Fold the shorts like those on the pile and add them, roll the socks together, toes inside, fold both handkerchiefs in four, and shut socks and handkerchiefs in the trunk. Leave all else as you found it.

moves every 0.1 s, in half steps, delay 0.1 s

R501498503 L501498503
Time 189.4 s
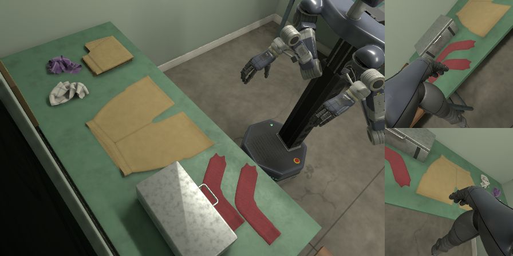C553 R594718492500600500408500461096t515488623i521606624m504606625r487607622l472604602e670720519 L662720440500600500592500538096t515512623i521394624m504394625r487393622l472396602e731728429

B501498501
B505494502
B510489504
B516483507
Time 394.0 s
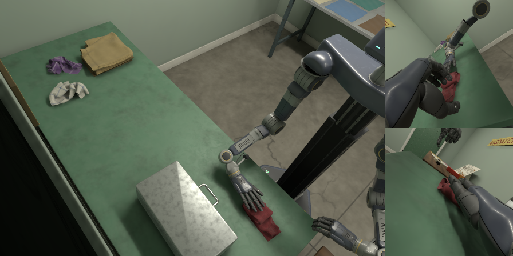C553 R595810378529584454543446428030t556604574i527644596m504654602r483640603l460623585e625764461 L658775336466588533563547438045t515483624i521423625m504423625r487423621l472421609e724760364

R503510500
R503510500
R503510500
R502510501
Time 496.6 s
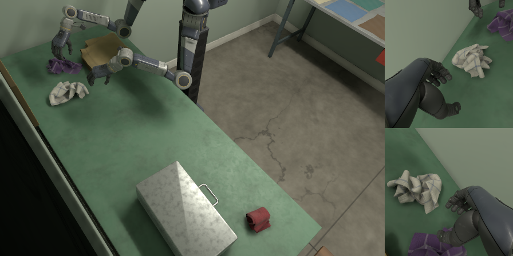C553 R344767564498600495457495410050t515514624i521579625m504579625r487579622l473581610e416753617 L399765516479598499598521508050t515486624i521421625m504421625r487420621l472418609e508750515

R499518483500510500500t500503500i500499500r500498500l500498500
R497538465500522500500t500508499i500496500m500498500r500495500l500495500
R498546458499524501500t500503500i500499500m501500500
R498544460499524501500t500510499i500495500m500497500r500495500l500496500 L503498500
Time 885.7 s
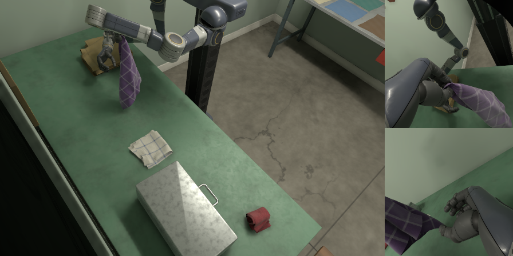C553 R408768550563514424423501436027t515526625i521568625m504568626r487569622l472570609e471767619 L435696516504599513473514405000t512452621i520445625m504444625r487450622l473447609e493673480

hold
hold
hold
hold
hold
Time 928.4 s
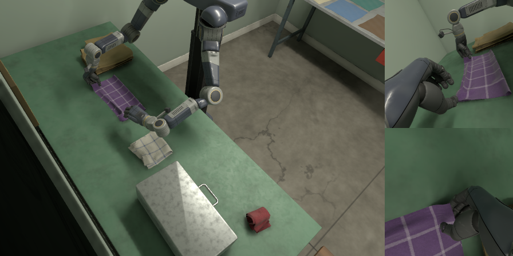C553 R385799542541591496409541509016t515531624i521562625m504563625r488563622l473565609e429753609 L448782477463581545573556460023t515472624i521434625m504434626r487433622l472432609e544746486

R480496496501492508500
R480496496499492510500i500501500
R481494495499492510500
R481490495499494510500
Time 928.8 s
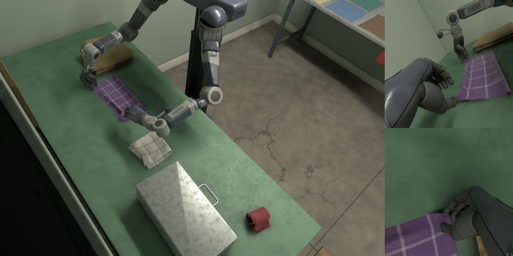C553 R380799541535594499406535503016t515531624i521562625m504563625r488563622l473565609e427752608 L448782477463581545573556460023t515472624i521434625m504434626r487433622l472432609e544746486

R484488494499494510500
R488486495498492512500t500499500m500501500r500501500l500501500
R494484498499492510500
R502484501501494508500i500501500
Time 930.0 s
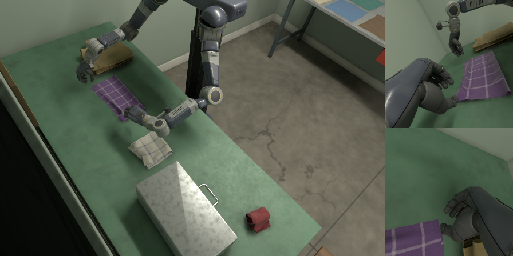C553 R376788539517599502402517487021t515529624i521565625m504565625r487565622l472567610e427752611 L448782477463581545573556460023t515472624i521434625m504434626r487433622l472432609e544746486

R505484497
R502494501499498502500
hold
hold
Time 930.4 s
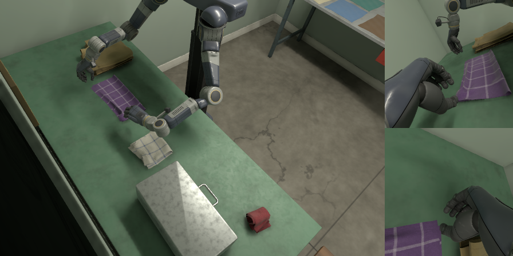C553 R377785538514599502402514484022t515528624i521565625m504565625r487566622l472567610e426752611 L448782477463581545573556460023t515472624i521434625m504434626r487433622l472432609e544746486

R522492492503496505500t500499500i500501500m500501500r500501500l500501500 L504494495510492495500t500501500i500499500m500499500r500499500l500499500
R543484484507492514500t500498500i500502500m500502500l500502500 L505488488521484491500t500502500i500498500m500498500r500498500l500498500
R554482480507490516500r500501500e504502493 L507486485523480491500
R555484478507490516500i500502500r500502500l500502500 L506486487523480491500m500498500l500498500
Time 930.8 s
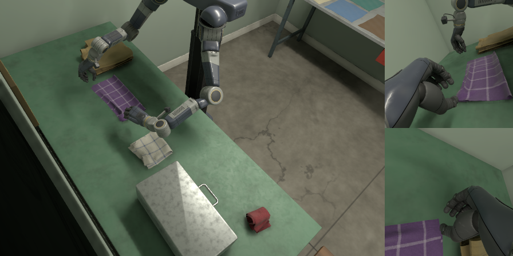C553 R381783536509599505402510481023t515528624i521566625m504566625r487567622l472568610e428753610 L448781476463579549577556469025t514473624i521433625m504433626r487432622l472431609e545746487

R554486480508490515500r500501500 L505488488522482490500t501501500i500499500r500499500
R556490480507490514500t500499500m501501500r500502500 L503490490522482490500t501502500i500499500r500499500
R556494480507490514500i500501500r500501500l500501500 L502490491525482489500i500499500l500499500
R556496480508490515500m500501500 L504492493523482491500i500499500m500499500r500499500e512502505
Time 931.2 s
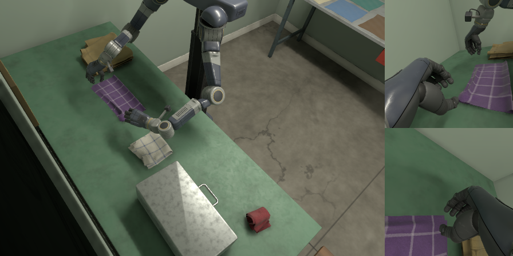C553 R392780531497599510403499474026t515527624i521568625m504567625r487568622l472570610e429753608 L449779473461572557584553490028t515475624i521431625m504431626r487431622l472429609e547747488

R558498478508490512500 L504492493521482491500
R561500478509490508500 L502494494518484491500t500501500i500499500m500499500r500499500l500499500
R563504478510488506500 L501494493516486493500
R565504476509488508500e501490467 L500494494516488493500t500501500i500499500m500499500r500499500l500498500
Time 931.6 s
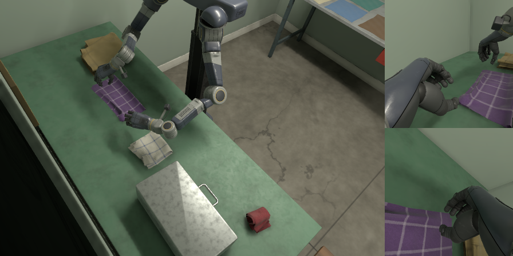C553 R404780526487598516406493466027t514526624i521568625m504568625r487569622l472571609e431753603 L449777471458565563588547510031t515476624i521430625m504430626r487430622l472428609e550748490

R565506476509488508500 L500494494516488493500i500499500
R565508476510488506500 L501496496516486493500t500501500i500499500m500499500r500499500
R567510476510488506500 L501496496516486493500
R566510477510488506500 L501496496516486493500t500502500i500499500m500499500r500499500l500499500
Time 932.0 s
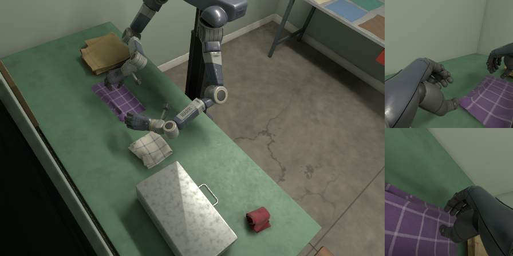C553 R418781521479595522410490457027t514526624i521568625m504568625r487569622l472571609e432752595 L449776470455559567588540524032t515477624i521429625m504429626r487429622l472426609e551749491

R565510479509488505500 L500496497516486493500t500501500
R564510480509488505500 L500496500516486493500t500501500i500499500m500499500r500498500
R561512481510488506500 L502498501516486493500t500501500
R558514481510490506500 L502500501518486491500i500499500m500499500l501499500e513502506
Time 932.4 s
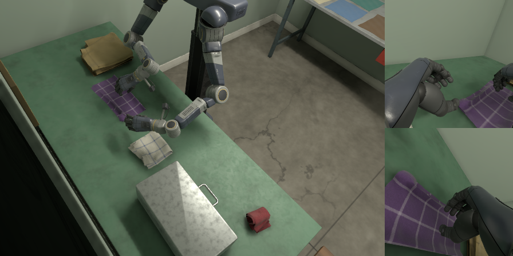C553 R432784516472592527415490448027t514526624i521568625m504568625r487569622l472571609e437750586 L449775468451553569587531538035t515478624i521428625m504428626r487428622l472426609e553750493

R555518484509490505500 L502500501521484491500t500501500
R554522485507488504500e523490467 L502498501522482490500t500501500i500499500m500498500r500499500l500498500
R553524487509488505500 L502500504522480490500t500501500i500499500l500499500
R550526487509490505500 L502500504523482491500t500502500i500498500l500499500
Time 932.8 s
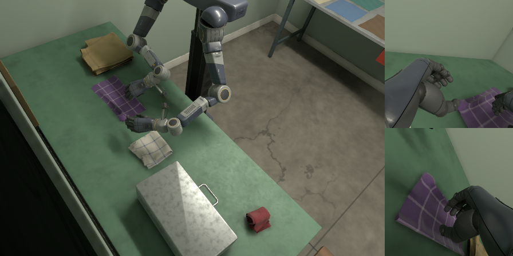C553 R445788511466589532420491441027t514526624i521568625m504568625r487569622l472571609e442748578 L449775468446546570583518553037t515479624i521427625m504427626r487426622l473425609e557751496

R550530487510490503500 L502500504523482491500l500499500
R546530489509490502500 L503500503522482490500
R528518495504494501500
L500498503504498498500
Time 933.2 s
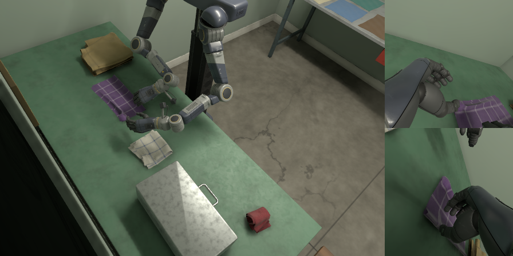C553 R455794508460585535425493434027t514526624i521568625m504568625r487569622l472571609e450747572 L449775468439538569575502566040t515481624i521425625m504426626r487426622l472423609e560753500

R500498503500500500500
hold
hold
R499506502
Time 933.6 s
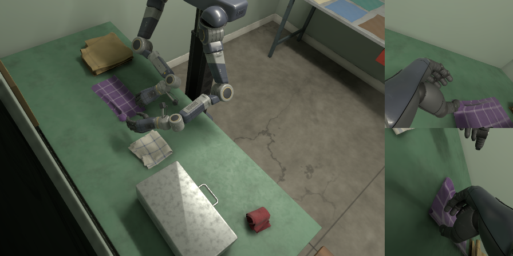C553 R456795508460584536426493433027t514526624i521568625m504568625r487569622l472571609e451747571 L449775468439537570575500566040t515481624i521425625m504426626r487426622l472423609e560753500

R499512502
R499516502
R500514500
R499514502
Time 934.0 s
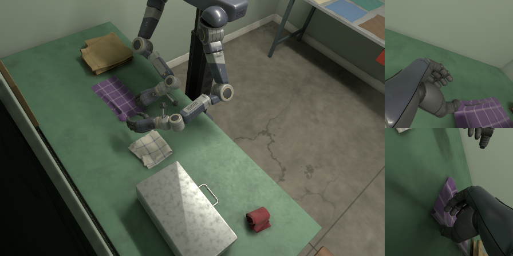C553 R456797508460584536426493433027t514526624i521568625m504568625r487569622l472571609e451747571 L449775468439537570575500566040t515481624i521425625m504426626r487426622l472423609e560753500

R499514502
R499516502
R499514502497498500500
R499508502
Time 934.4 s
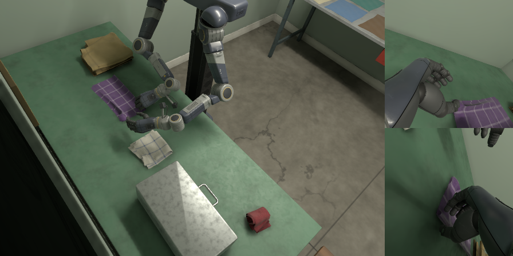C553 R456801508460584536426493433027t514526624i521568625m504568625r487569622l472571609e452747571 L449775468439537570575500566040t515481624i521425625m504426626r487426622l472423609e560753500

R500502503500500500500
Rt501499500
Rt502499500
Rt501501500i500498501m500498500r500498500l500498500
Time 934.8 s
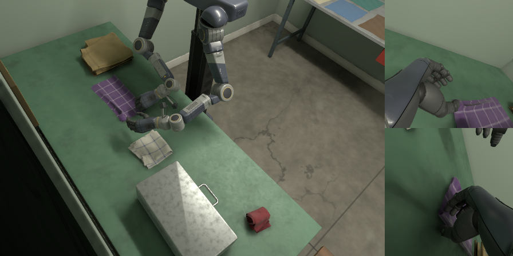C553 R456801507459584535426492433028t514526624i521568625m504568625r487569622l472571609e452748572 L449775468439537570575500566040t515481624i521425625m504426626r487426622l472423609e560753500

Rt502506499i500499500r500495500l500495500
Rt502512498i500496499m500497499r500495500
Rt502515496i500494498m500496498r500496500l500496500
Rt501512497i500493499m500496499r500497500l500497500
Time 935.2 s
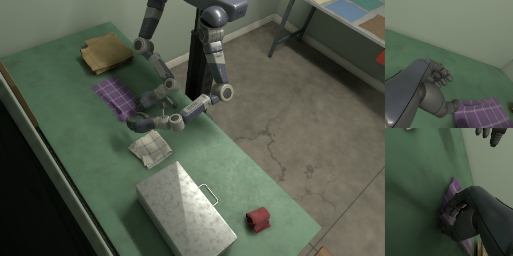C553 R456801507459584535426492433017t516534623i521566625m504566625r487564622l472566610e452748572 L449775468439537570575500566040t515481624i521425625m504426626r487426622l472423609e560753500

Rt500508498i500494499
Rt500507498i500494499m500497500r500498500l500498500
R500502503t501508497i500493498m500496499r500497500l500497500
Rt501509497i500492498m500495499r500497500
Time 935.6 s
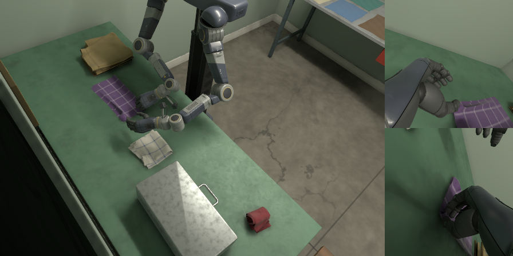C553 R456802507459584535426492433002t516544620i521560624m504561624r487561622l472563610e452748572 L449775468439537570575500566040t515481624i521425625m504426626r487426622l472423609e560753500

Rl500498500
Rt501510496i500491497m500497499r500498500l501498500
Rt501512495i500489497m501496499r500498500l501497500
Rt501513494i500488496r500498500
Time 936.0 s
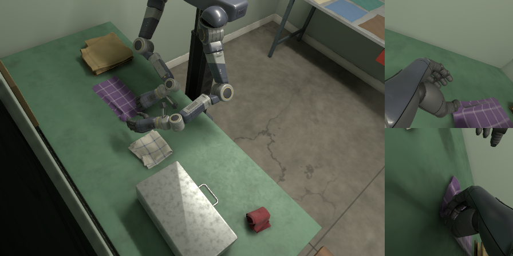C553 R456802507459584535426492433000t516546620i521560624m504557623r487558622l472560610e452748572 L449775468439537570575500566040t515481624i521425625m504426626r487426622l472423609e560753500

Rt502514493i499487496m500496499r500498500
Rt502515492i499486495r500498500l500498500
Rm500497499
Rt502516493
Ri500485495r500499500
Rt502516492m500497499
Rt502517492r500498500l500499500
Ri499484494m500496499
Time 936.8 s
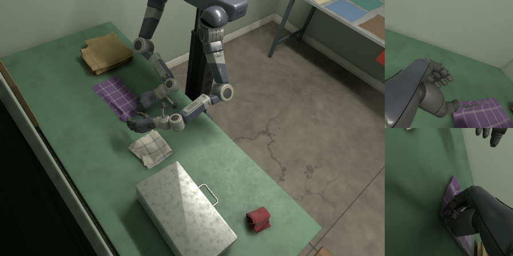C553 R456801507459584535426492433000t516547620i521560625m504553622r487554622l473556610e452748572 L449775468439537570575500566040t515481624i521425625m504426626r487426622l472423609e560753500

Rl500499500
Rl500499500
Ri500483494
hold
R499500504
R496486505497502495500t502518491r500499500l500499500
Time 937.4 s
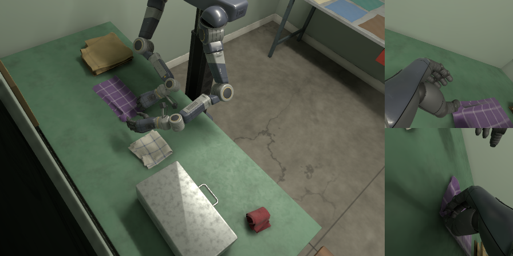C553 R456801507459584535426492433000t516547621i521560625m504552622r487553622l473555610e452748572 L449775468439537570575500566040t515481624i521425625m504426626r487426622l472423609e560753500

R490472505495502490500
R488462505492502491500t502514493i499484494m500499500
R488460508492502491500t501506497i499488496m500501501
R488460508494500492500t500502499i499491497m500502501e474498512
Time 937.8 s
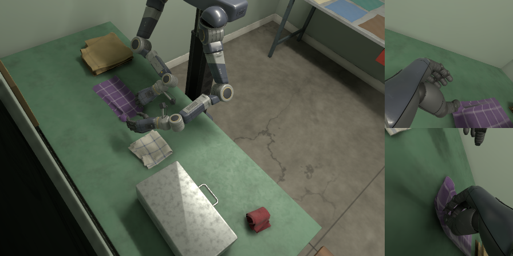C553 R454796508465588532425494434000t516548620i522560626m504551622r487552622l473554610e449748574 L449775468439537570575500566040t515481624i521425625m504426626r487426622l472423609e560753500

R487460510495500493500m500502501e474496509
R485462508495502493500
R484462507492502494500
R482462509492500494500t500503499
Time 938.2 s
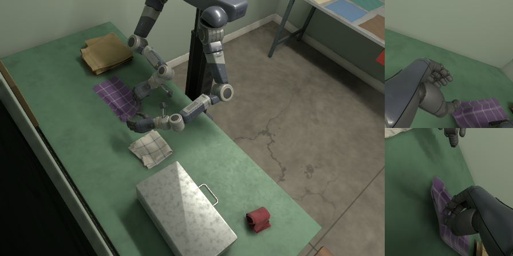C553 R451787509471591528424495435000t516547621i522560625m504553623r487552622l473554610e443748577 L449775468439537570575500566040t515481624i521425625m504426626r487426622l472423609e560753500

R483464511494500492500
R483466511494500492500
R483466511494500492500
R483466511495502493500
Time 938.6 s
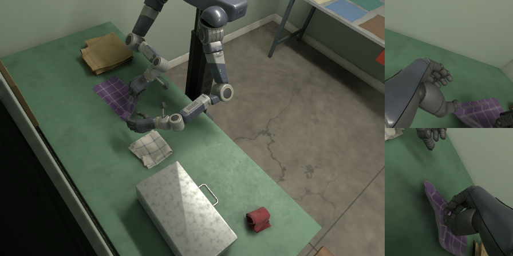C553 R448780511476594523424496435000t516547621i522560625m504553623r487552622l473554610e440749581 L449775468439537570575500566040t515481624i521425625m504426626r487426622l472423609e560753500

R483466514494502495500
R481464513492500494500
R481466513494500492500
R481468513494500492500
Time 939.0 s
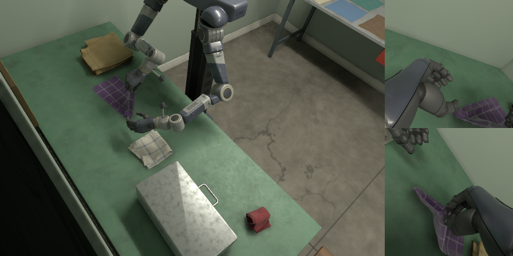C553 R444772513481597518423497436000t516547621i522560625m504553623r487552622l473554610e437749584 L449775468439537570575500566040t515481624i521425625m504426626r487426622l472423609e560753500

R481468516495500493500
R481466516495502493500e483494511
R480466514492500494500e481494513
R479468516492500494500
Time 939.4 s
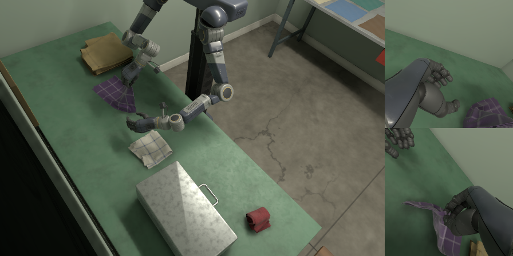C553 R440765515487598514423498436000t516547621i522560625m504553623r487552622l473554610e434749587 L449775468439537570575500566040t515481624i521425625m504426626r487426622l472423609e560753500

R479470516494500492500
R477468518495500493500
R477468518494500495500
R477468518492502494500
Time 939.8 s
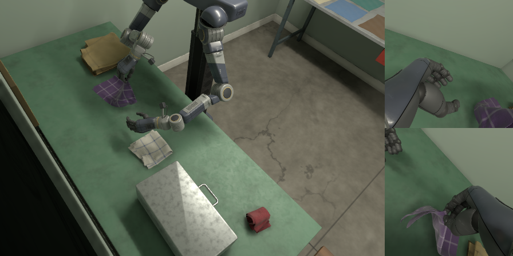C553 R435759518492599509423500436000t516547621i522560625m504553623r487552622l473554610e431749590 L449775468439537570575500566040t515481624i521425625m504426626r487426622l472423609e560753500

R480472517494502492500
R488482511
hold
hold
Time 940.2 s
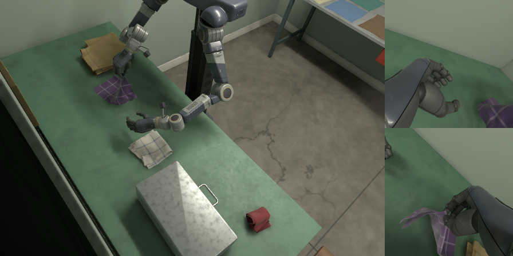C553 R432754520496600506423500437000t516547621i522560625m504553623r487552622l473554610e429749592 L449775468439537570575500566040t515481624i521425625m504426626r487426622l472423609e560753500

R502500504
hold
hold
hold
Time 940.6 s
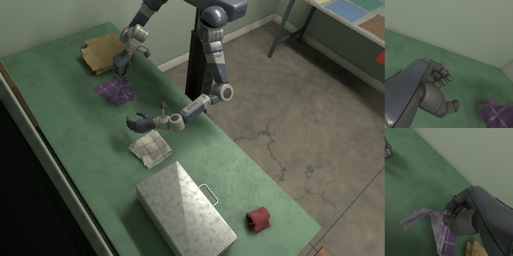C553 R432754520496600506422500437000t516547621i522560625m504553623r487552622l473554610e429749592 L449775468439537570575500566040t515481624i521425625m504426626r487426622l472423609e560753500

hold
R484498494497506500500 L500504518500494500500
R468496486497514500500 L500508531500488500500m500499500r500499500e516516537
R460494485499516502500 L499506538500486500500e515518544
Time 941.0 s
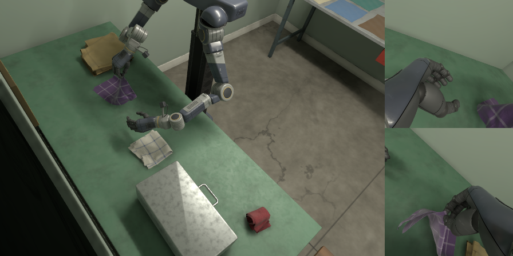C553 R429754519496600505420500439000t516547621i522560625m504553623r487552622l473554610e429748592 L449776470436537568573499569040t515481624i521425625m504426626r487426622l472423609e561753501

R460494485499516502500 L499506538502486501500t500501500l500499500e511518549
R460494485499516502500 L497506537500486503500
R463496485499516502500 L499508536499486502500i500499500
R463494485499518502500 L499506536500488500500
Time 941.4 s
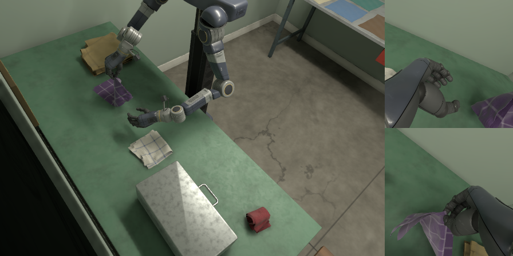C553 R421753515496600505414499450000t516547621i522560625m504553623r487552622l473554610e427745589 L448777478429536560565500576041t515481624i521425625m504425626r487425622l472422609e563758513

R463494485499518502500 L499506536502488501500e517504533
R460494485499516502500 L499506536502486501500e528494516
R462496483499516502500 L500508537500486500500m500499499r500499500l500499500e532488506
R463496485499516502500 L500506537500488500500e530484499
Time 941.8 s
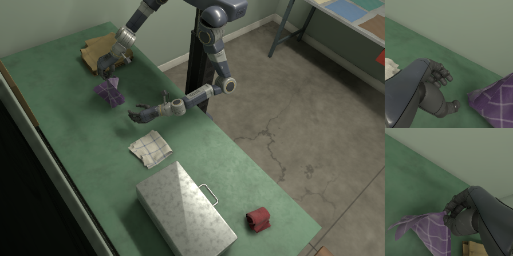C553 R412752511496600505408498461000t516547621i522560625m504553623r487552622l473554610e426742585 L447779485423535553556500583042t515482624i521424625m504425626r487425622l472422609e567759521

R465494486499514502500 L500506534502488501500e527482489
R478496492499510502500 L499504523e517488489
Le505496494
hold
